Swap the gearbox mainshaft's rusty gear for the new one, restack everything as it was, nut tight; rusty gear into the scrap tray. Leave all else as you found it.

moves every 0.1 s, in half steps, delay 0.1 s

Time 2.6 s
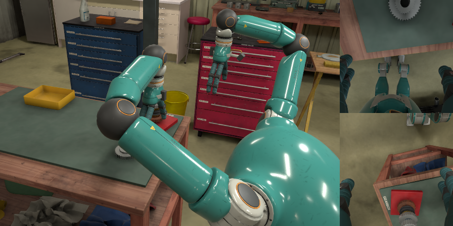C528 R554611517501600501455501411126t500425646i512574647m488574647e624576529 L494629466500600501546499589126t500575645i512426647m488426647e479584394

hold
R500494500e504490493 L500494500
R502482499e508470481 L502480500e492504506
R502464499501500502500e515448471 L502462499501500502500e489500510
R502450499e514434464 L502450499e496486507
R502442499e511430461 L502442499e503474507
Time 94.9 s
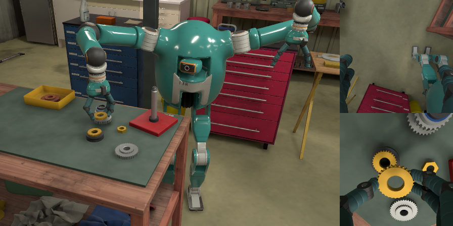C528 R444646506500600500573500569043t500467645i512527646m488528647e423587574 L639605567500600500400500499126t500575645i512426647m488426647e672576627

R576506427500482500500
R574514429500482500500
R566526435498482501500
R553534447498484501500
R534536467498488500500
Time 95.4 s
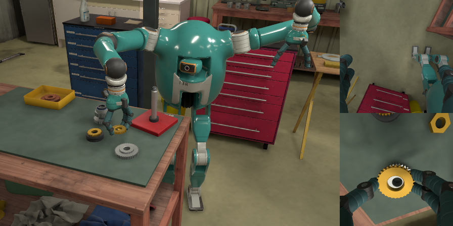C528 R464650487500600500560500580043t500467645i512527646m488528647e446593558 L639605567500600500400500499126t500575645i512426647m488426647e672576627

R516534485498490500500
R503520495
R500506498
hold
hold
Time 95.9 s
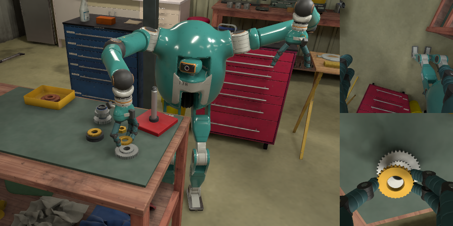C528 R467656484500600499555500583043t500467645i512527646m488528647e449596556 L639605567500600500400500499126t500575645i512426647m488426647e672576627

R503514503
R507528504502500500500
R507534504
R503530503
R501522502
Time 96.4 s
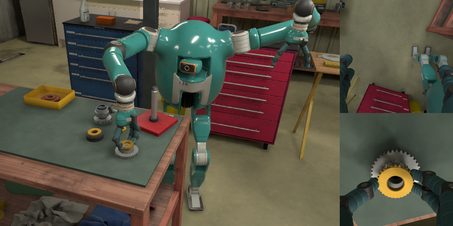C528 R469663484500600500555500583043t500467645i512527646m488528647e449599556 L639605567500600500400500499126t500575645i512426647m488426647e672576627

R500512500
R500506500
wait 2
Rt500509498i500494499m500493498
Rt500499500i500499500m500499500
Rt500498500i500501500m500501500
Rt500498500i500503500m500503500
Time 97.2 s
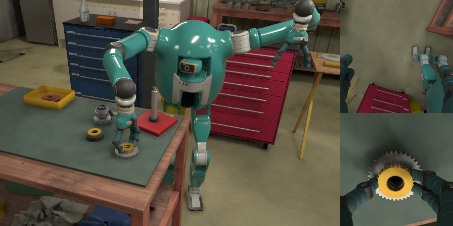C528 R469664485500600500555500583048t500464645i512529647m488529647e449600556 L639605567500600500400500499126t500575645i512426647m488426647e672576627

Rt500497500i500504500m500504500
Rt500493500i500510500m500511500
Rt500485500i500518500m500519500
Rt500483500i500520500m500525499
Rt500489500m500523498
Rm500508499
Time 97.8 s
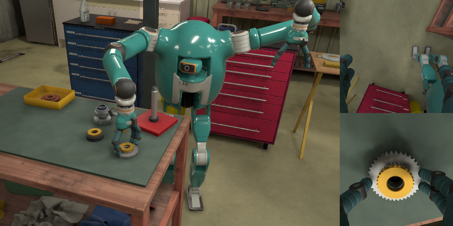C528 R468665485500600500555500583083t500449646i512547647m488550647e449600556 L639605567500600500400500499126t500575645i512426647m488426647e672576627

R500506498m500499500
R500512498
R500516498i500501500
R500514498
R500510500m500499500
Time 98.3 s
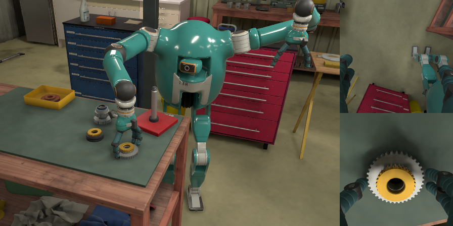C528 R469667484500600500556500583089t500447646i512552647m488553646e450601556 L639605567500600500400500499126t500575645i512426647m488426647e672576627

hold
R500500500
hold
Rt500504500i500496500m500495500
R500502500500500502500t500505500i500495500m500494500
Rm500494500
Rt500501500i500495500m500494500
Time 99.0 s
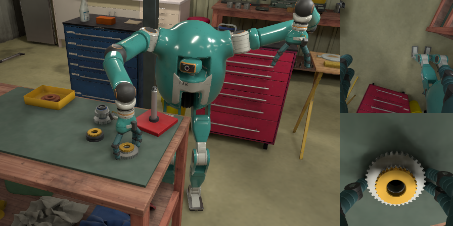C528 R469668484500600500555500583083t500449646i512551646m488549646e450602555 L639605567500600500400500499126t500575645i512426647m488426647e672576627

R499504498t500498500i500495500m500494500
Ri500495500
Rt500498500i500494500m500499500
hold
R499502498i500494501
R498492500
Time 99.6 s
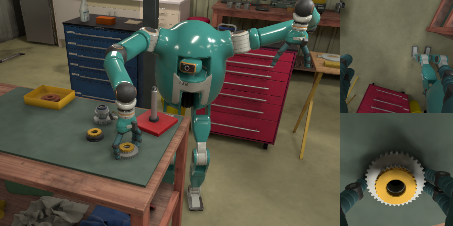C528 R469668484500600501555500583082t500447646i512547646m488547646e450602555 L639605567500600500400500499126t500575645i512426647m488426647e672576627

R498476500
R500450498t500509500i500495500m500494501
R502428500t500523498i500486498m500484499
R503412507t500524498i500486498m500483499e496448507
R506400512t500498500i500498500m500498500
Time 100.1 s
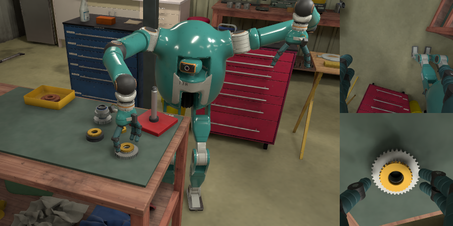C528 R469653485499600500555500583051t500466645i512534646m488534646e449593556 L639605567500600500400500499126t500575645i512426647m488426647e672576627

R511396523t500497501i500496501m500497501
R515400534t500503501i500496501m500496501
R518414545t500505500i500495500m500495500
R522426554t500505500i500495500m500495500
R528440564t500505500i500495500m500495500
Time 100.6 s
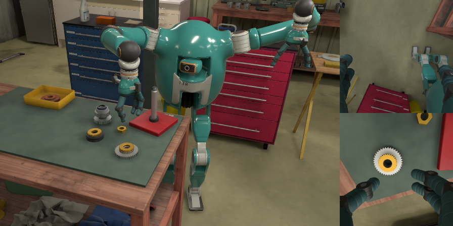C528 R473628495499600500555501583045t500467646i512529647m488530647e443580562 L639605567500600500400500499126t500575645i512426647m488426647e672576627

R532452575t500505500i500495500m500495500
R535466586t500505500i500495500m500495500
R540478593t500505500i500495500m500495500
R541490598502500499500t500505500i500495500m500495500
R541498598t500505500i500495500m500495500e471484528
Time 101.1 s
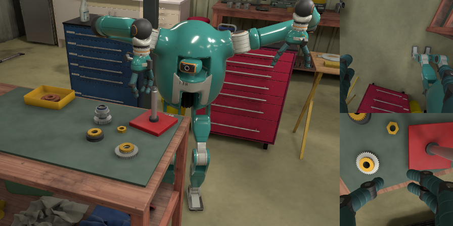C528 R482620516499600499555501583032t500474646i512522647m488523647e432573571 L639605567500600500400500499126t500575645i512426647m488426647e672576627

R538504591t500505500i500495500m500495500e477486528
R534506582t500505500i500495500m500495500e485488519
R527504562t500505500i500495500m500495500
R517502541t500505500i500495500m500495500
R510502521t500505500i500495500m500495500
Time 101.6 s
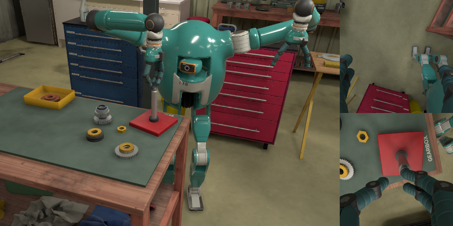C528 R491620538499600500556501583016t500482646i512514647m488515647e428570576 L639605567500600500400500499126t500575645i512426647m488426647e672576627

Rt500505500i500495500m500495500
R500500500t500505500i500495500m500495500
Rt500505500i500495500m500495500
Rt500505500i500495500m500495500
Rt500496500i500506500m500505500
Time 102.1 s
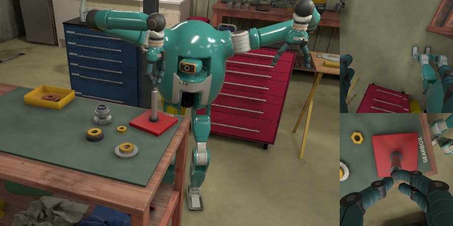C528 R491620539499600500555500583003t500489646i512508647m488509647e428570576 L639605567500600500400500499126t500575645i512426647m488426647e672576627

R499488496t500486500i500516500m500515500
R496478489t500478500i500524500m500523500
R488474471t500474500i500527500m500527500
R479478450t500473500i500528500m500528500
R470484427t500473500i500528500m500528500
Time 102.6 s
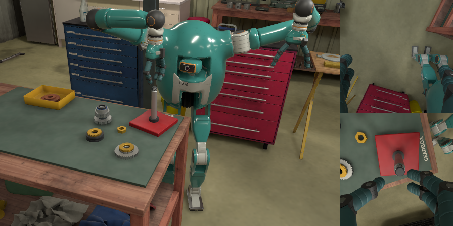C528 R489616534500600500555500583050t500465646i512532647m488533647e430570575 L639605567500600500400500499126t500575645i512426647m488426647e672576627

R463492411
R460502407t500490499i500511499m500511499
R460510407
R462518409
R462530409
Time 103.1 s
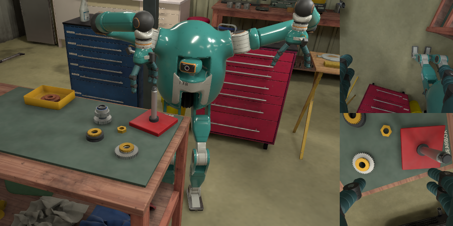C528 R479615510500600501555499583096t500443645i512556647m488556647e438574567 L639605567500600500400500499126t500575645i512426647m488426647e672576627

R466544416
R470556425
R474572436
R479582448
R483592459
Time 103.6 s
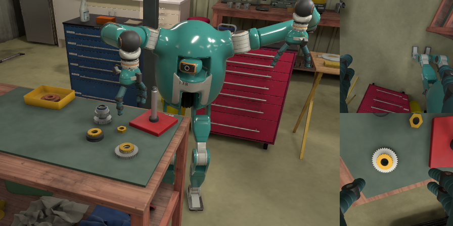C528 R471630490500600501555499583096t500443645i512556647m488556647e448584559 L639605567500600500400500499126t500575645i512426647m488426647e672576627

R488596471498500500500
R494594482
R496586489
R499568496
R499546498
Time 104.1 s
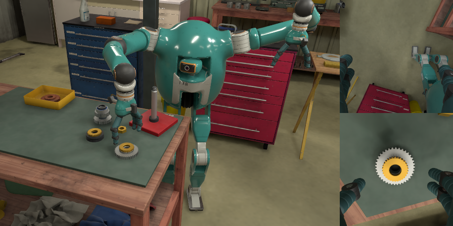C528 R469656484500600501556499583096t500443645i512556647m488556647e450596556 L639605567500600500400500499126t500575645i512426647m488426647e672576627

R500522500
hold
hold
R500500500
R500502500t500507500i500496500m500496500
R500512500t500508500i500495500m500495500
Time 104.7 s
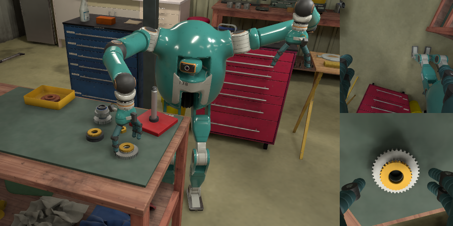C528 R468659484500600500556500583094t500444645i512556646m488556646e450598556 L639605567500600500400500499126t500575645i512426647m488426647e672576627

R500524500t500506500i500495500m500495500
R498532500498500500500t500502500i500495500m500495500
R499532498i500495500m500495500
R500526500i500495500m500495500
R502516500t500502500i500495500m500495500
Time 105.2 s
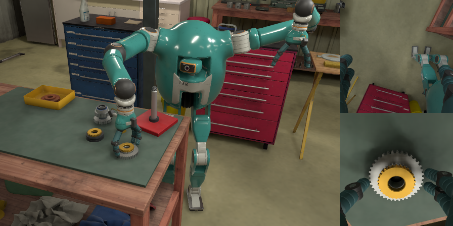C528 R468667484500600500556500583081t500450645i512548646m488548646e449601556 L639605567500600500400500499126t500575645i512426647m488426647e672576627

R500508500500498500500t500503500i500495500m500495500
Rt500499500i500499500m500499500
R500502500t500514500i500489500m500489500
Rt500530496i500477498m500477498
Rt500541491i500469495m500469495
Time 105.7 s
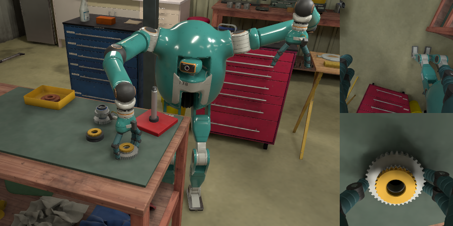C528 R468668484500600499555500584076t500452645i512545647m488545646e449602556 L639605567500600500400500499126t500575645i512426647m488426647e672576627

hold
Rt500542490i500467494m500467494
hold
R500500500
R500490500
R500474500
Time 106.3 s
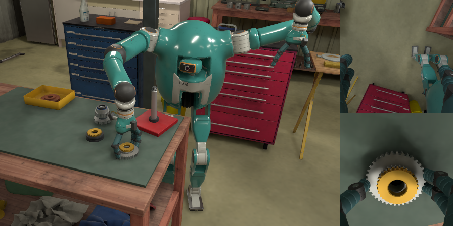C528 R468668484500600500555500584075t500452645i512544647m488545646e449602556 L639605567500600500400500499126t500575645i512426647m488426647e672576627

R500446500e498466501
R502422500e500454502
R503400507
R505392513
R509390523
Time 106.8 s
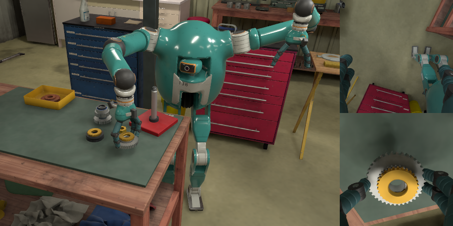C528 R469650485500600499555500584075t500452645i512544647m488545646e448590557 L639605567500600500400500499126t500575645i512426647m488426647e672576627

R515400534
R520410546
R524422557
R525438567
R529450577
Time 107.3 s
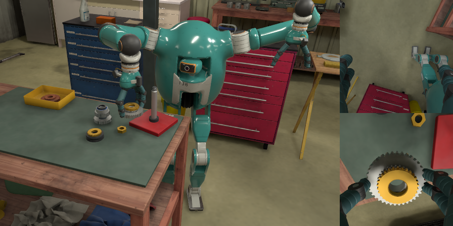C528 R473626497500600499555501584075t500452645i512544647m488545647e440578564 L639605567500600500400500499126t500575645i512426647m488426647e672576627

R535462586
R540474593
R543486598e468478534
R542494600
R538500593
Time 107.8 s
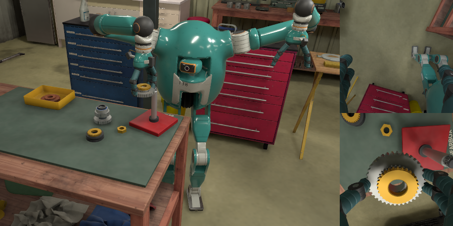C528 R485619524500600499555501584075t500452645i512544647m488545646e430572574 L639605567500600500400500499126t500575645i512426647m488426647e672576627

R534504582
R527502562
R519498541502500499500
R510496519
hold
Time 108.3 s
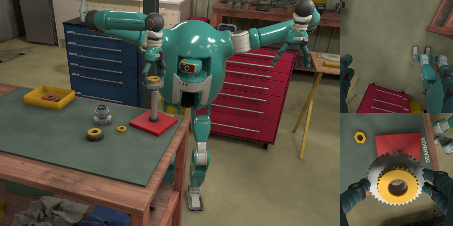C528 R491620539500600499555501584075t500452645i512544647m488545647e427571577 L639605567500600500400500499126t500575645i512426647m488426647e672576627

R500498500
hold
R500500500
R502510500
R504522501
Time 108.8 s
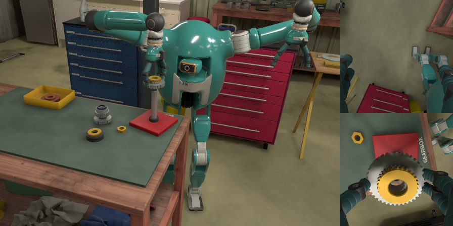C528 R491621539500600500555500584075t500452645i512544647m488545646e427572577 L639605567500600500400500499126t500575645i512426647m488426647e672576627

R504528501
R500530500
R500530500
R500530502
R500536500e499508498
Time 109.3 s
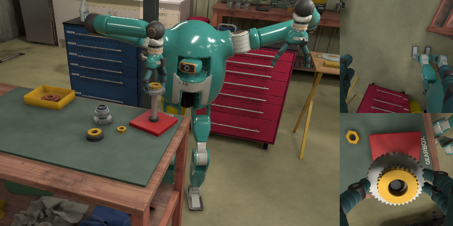C528 R491630539500600500555500584075t500452645i512544647m488545646e426575575 L639605567500600500400500499126t500575645i512426647m488426647e672576627

R500544500e499508498
R502550500
R500552500
R500542502499500496500
R499528504496500493500
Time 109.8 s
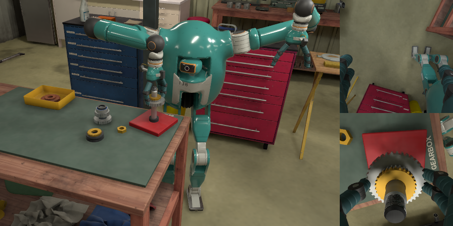C528 R491643539500600500555500584075t500452645i512544647m488545647e425580574 L639605567500600500400500499126t500575645i512426647m488426647e672576627

R498514501489500485500
R497508503485500476500
R497506505482500471500
R495508505481500469500
R495512503482500471500
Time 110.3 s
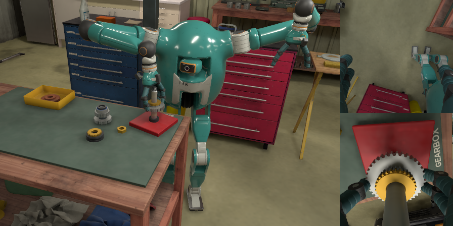C528 R491648539522596485555500583075t500452645i512544646m488545647e414583586 L639605567500600500400500499126t500575645i512426647m488426647e672576627

R497514503483500476500
R498522501490500483500
R500530502494500488500
R501542502i500466493m500475495
R501548502
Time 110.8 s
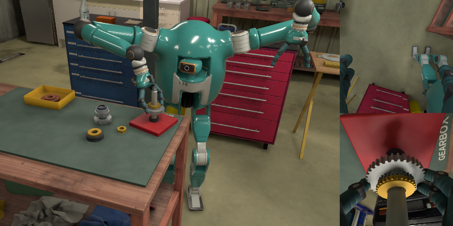C528 R490652539536590477555500583072t500453645i512545647m488540646e409586593 L639605567500600500400500499126t500575645i512426647m488426647e672576627

R501550502i500467494m500473495
R501552502
R501550502
hold
hold
